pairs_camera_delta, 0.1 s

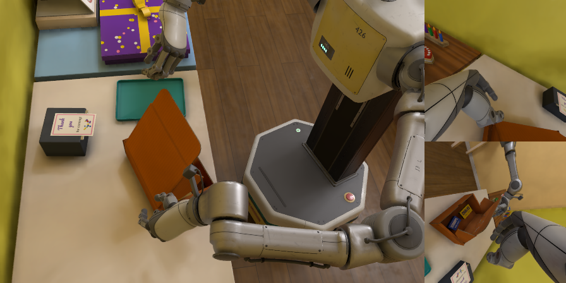R -143 -180 972, -66 53 53, 33 84 -42, 28, tips 15 29 134, 24 73 135, 7 73 135, -11 73 131. L -140 148 940, -43 -19 88, 67 -72 17, 15, tips 15 -29 134, 16 -73 135, 7 -47 80, -11 -44 71. Base. Camera 1016, 5 -55 -84

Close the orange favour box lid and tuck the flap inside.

R: position x=+9 y=+3 z=-11 rotation rx=+6.1 ry=-7.1 rz=-2.9 grip=+1 thumb thumb_x=+0 thumb_y=+0 thumb_z=+0 index index_x=+0 index_y=+0 index_z=+0 middle middle_x=+0 middle_y=+0 middle_z=+0 ring ring_x=+0 ring_y=+1 ring_z=+0 | L: position x=-11 y=-5 z=+8 rotation rx=+1.3 ry=+1.6 rz=+1.4 grip=-1 thumb thumb_x=-1 thumb_y=+0 thumb_z=-1 index index_x=+0 index_y=+0 index_z=+0 middle middle_x=+0 middle_y=+0 middle_z=+0 ring ring_x=+0 ring_y=+0 ring_z=+0 | base forward=+0 left=+0 turn_left=+0.0
